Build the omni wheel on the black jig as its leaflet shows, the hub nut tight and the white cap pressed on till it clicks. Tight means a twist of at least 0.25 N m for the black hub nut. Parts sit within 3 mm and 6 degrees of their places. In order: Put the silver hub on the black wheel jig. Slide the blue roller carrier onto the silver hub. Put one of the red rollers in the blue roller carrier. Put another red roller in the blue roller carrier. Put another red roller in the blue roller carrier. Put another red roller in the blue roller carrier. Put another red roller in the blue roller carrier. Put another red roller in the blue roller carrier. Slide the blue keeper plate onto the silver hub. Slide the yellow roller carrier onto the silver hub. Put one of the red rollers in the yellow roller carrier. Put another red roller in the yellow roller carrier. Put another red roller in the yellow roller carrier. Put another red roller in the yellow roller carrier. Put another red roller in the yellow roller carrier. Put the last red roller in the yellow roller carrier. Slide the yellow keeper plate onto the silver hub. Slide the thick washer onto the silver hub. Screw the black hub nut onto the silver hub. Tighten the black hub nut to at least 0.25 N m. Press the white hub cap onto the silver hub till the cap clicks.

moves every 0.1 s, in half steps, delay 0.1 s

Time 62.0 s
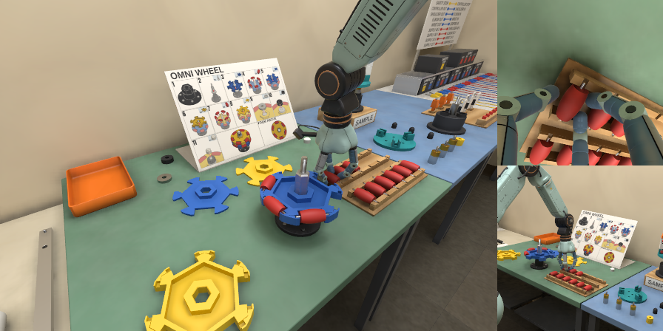C530 R555585383514598510580483558029t500464648i514508647m487508647e570458325

Rt500504500i497498500
Rt500505499i497498499m502498499
Rt500505500
Rt500505499i497498498m502498499
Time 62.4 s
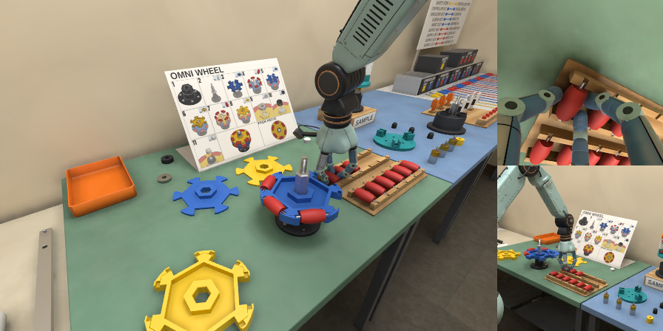C530 R555585383514598510580483558024t500468648i512507648m488507647e570458325

Rt500505499i496497498m502498500
Rt500507498
Ri497496498
Rt500507498i498495498m503497499
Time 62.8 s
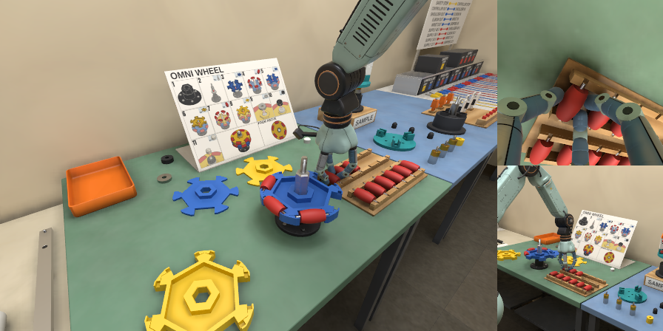C530 R555585383514598510580483558022t500470648i511507647m488507648e570458325

R500496500t500507498m503496498
R501482502
R500466500
R492452497494492500500
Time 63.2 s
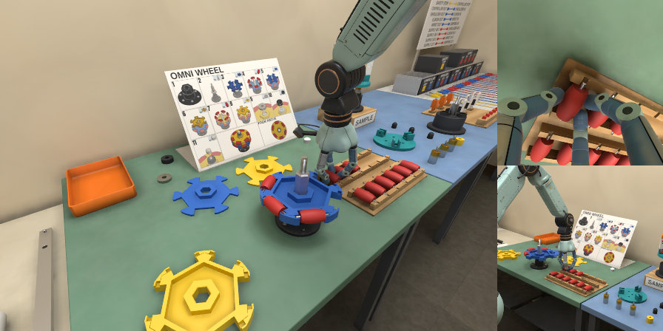C530 R555583383514598510580483558021t500470648i511507647m489507647e570457324

R479444491487480501500
R455450486474460504500
R435460479462442507500
R424466473455430512500
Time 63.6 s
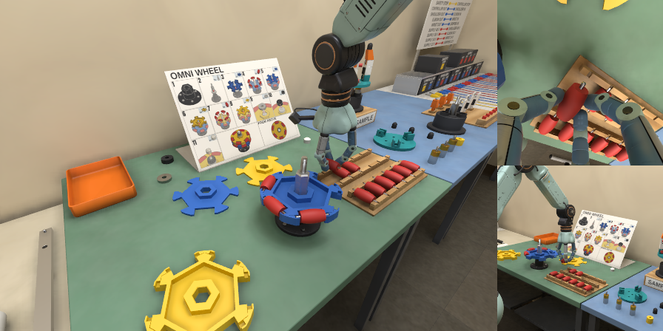C530 R550572380512599502570490571021t500470648i511507647m489507647e572454320

R421466471454428519500
R423466471454430525500
R427470474457434528500
R440488479466446527500
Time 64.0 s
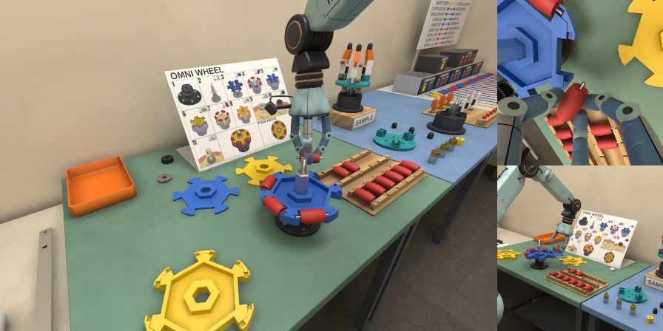C530 R531563373506596471517528595021t500470648i511507647m489507647e565461327

R456508483476462521500
R477524490486480512500
R492530497
R500522500
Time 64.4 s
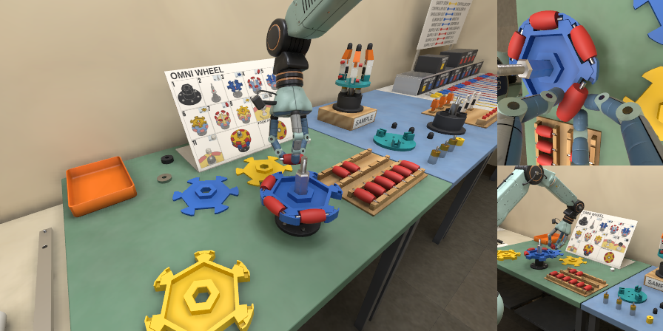C530 R523564369503591458490542590021t500470648i511507647m489507647e562467331

R500508500500500500500
hold
hold
R502504499500500496500
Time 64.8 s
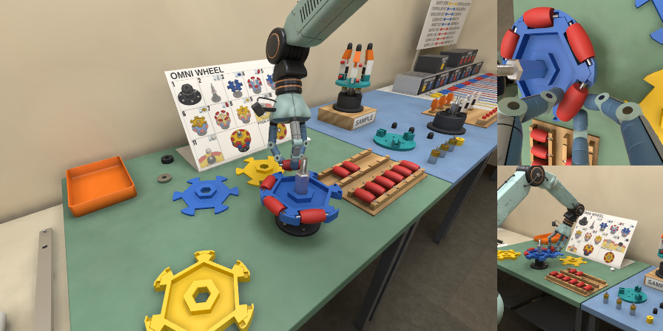C530 R523567369503591458490542590021t500470648i511507647m489507647e561468332

R502510499501502493500
R502512499501502493500
R502512499
R500514500
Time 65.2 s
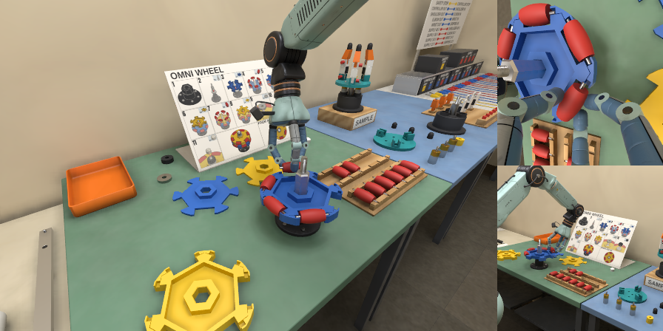C530 R524569369506591458492542590021t500470648i511507647m489507647e560469332

R500514500
R500512500
R500510500
R500506500
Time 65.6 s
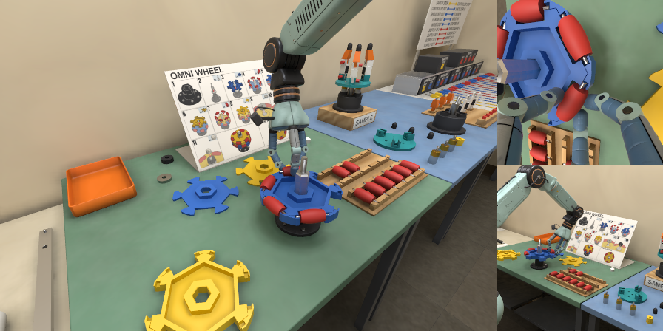C530 R524572369506591458492542590021t500470648i511507647m489507647e560470333

hold
hold
Rt500498499i502501500m498501500
hold
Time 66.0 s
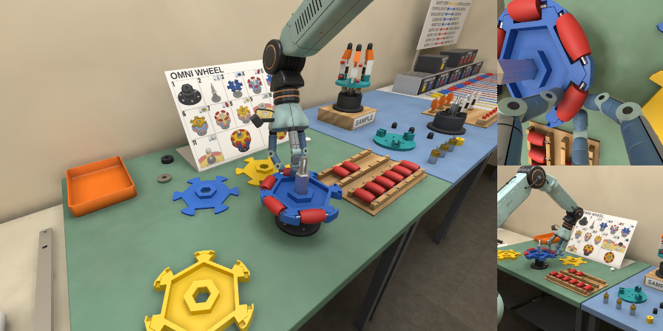C530 R524573369506591458492542590021t500470648i511507647m489507647e560470333

Rt500498499
Rt500497500i502501500m498501500
Rt500496500i502501500m498501500
Rt500495500
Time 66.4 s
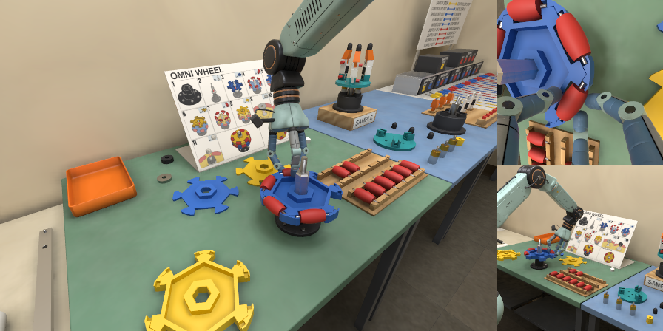C530 R524573369506591458492542590028t500466647i514508647m487509647e560470333

Rt500495500
hold
Rt500499500
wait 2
R499492509m499500499
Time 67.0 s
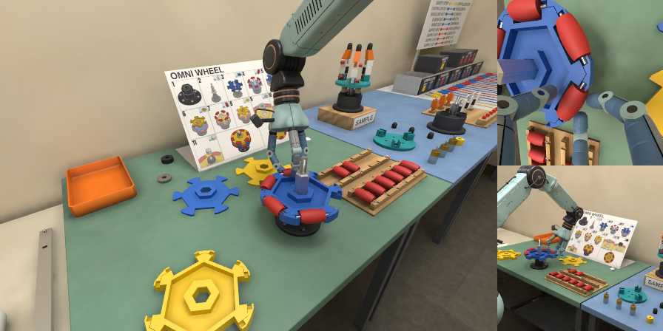C530 R524573369506591458492542590032t500461647i514509647m486509647e560470333

R500482515t500501499
R502466516502504499500
R512454514507510495500
R540470518520528485500
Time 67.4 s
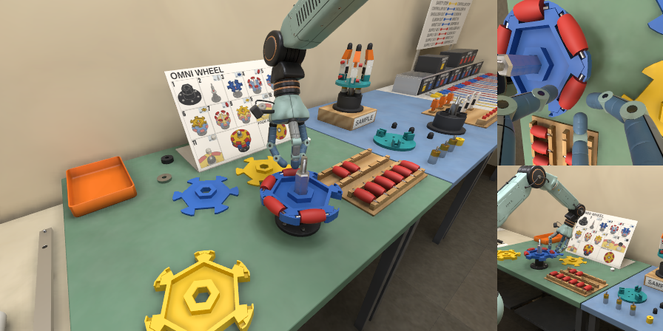C530 R524567372506591459495541591032t500462646i515509647m485509646e560470333

R568492524532548478500
R586504530538562476500
R594506535542568476500
R593508533544568482500
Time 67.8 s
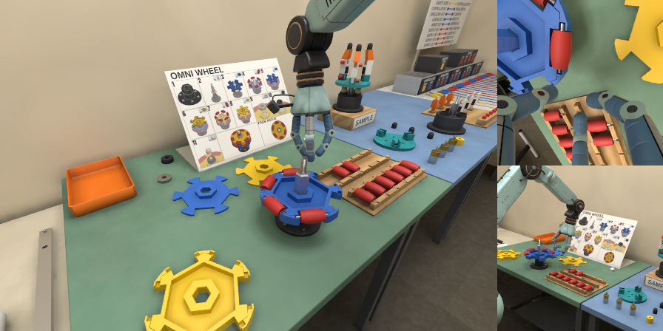C530 R542566379509598482541513590032t500462646i515509647m485509646e569458325

R592508534546568486500
R579506529539558490500
R564510524533548495500
R540518514523530497500
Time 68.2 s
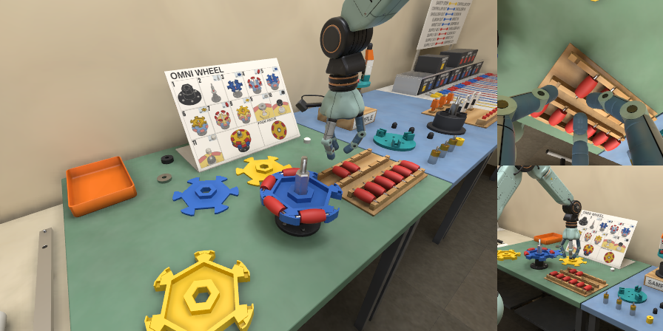C530 R558567386513599504573488567032t500462646i515509647m485509646e575453320

R520526507512514497500
R505520502
hold
R500500500500500500500
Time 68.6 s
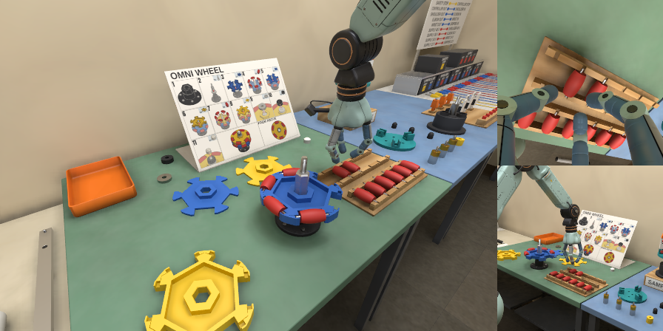C530 R562571388514598510580483558032t500462646i515509647m485509646e576452320

hold
R500502500
R501518502
R504534505
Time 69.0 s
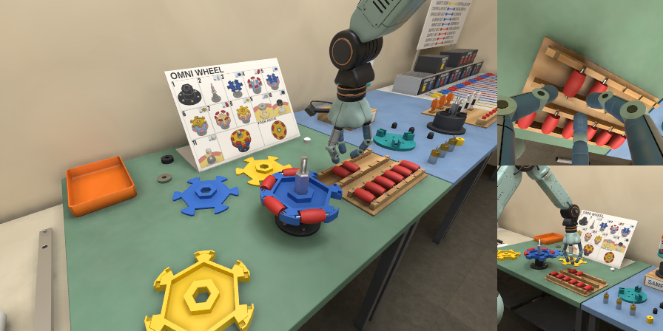C530 R562573388514598510580483558032t500462646i515509647m485509646e575453321

R507546506
R509550505
R508542503
R505530502
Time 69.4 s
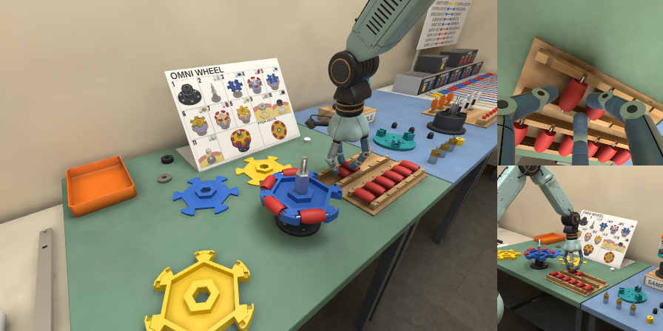C530 R563582389514598510580483558032t500462646i515509647m485509646e574456326

R503516501
hold
R500500500501502502500
hold
